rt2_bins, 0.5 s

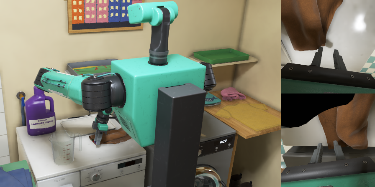R 508 -140 41, -1 0 -100, 99 17 -1, 30. L 506 68 36, 4 20 -98, -99 15 -1, 30. Base. Camera -1005 691 991, 80 -47 -38, -49 -87 5

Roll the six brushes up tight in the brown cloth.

0 127 126 123 128 124 125 185 129 128 124 121 127 141 185 128 128 128
